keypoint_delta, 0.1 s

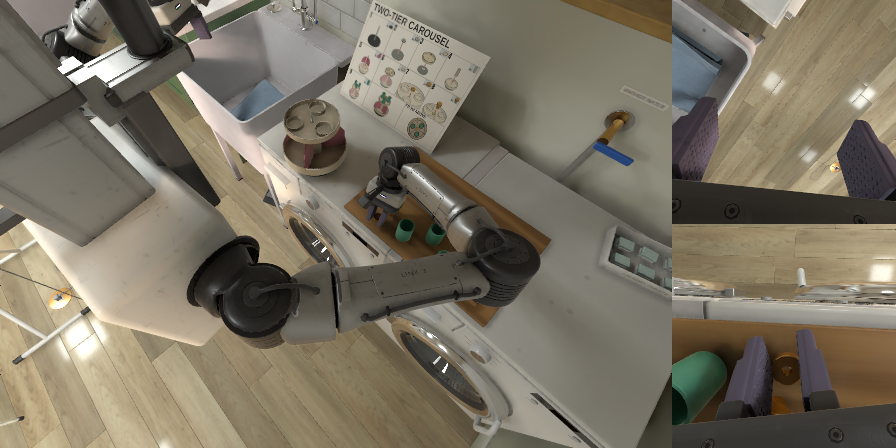R 97 720 403, -23 91 -35, -83 0 56, 22. L -369 451 750, 20 98 -7, -35 0 -94, 94. Base. Camera 770, -2 88 47, 100 2 0

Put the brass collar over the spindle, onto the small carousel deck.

R490455518482500507497500507 L500500500 B500500500
